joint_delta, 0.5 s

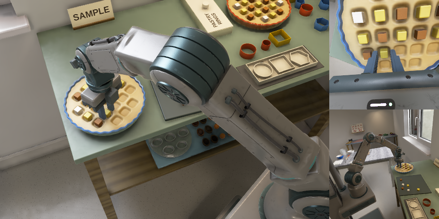R joints -31 43 -28 92 25 51 -16, 609 112 45, 1 1 -100, 16 -99 -1, 27. Torso joints 456. Camera 107 407 829, 40 -43 -81, -73 -68 1

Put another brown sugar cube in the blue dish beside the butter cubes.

R497478491505491517511500
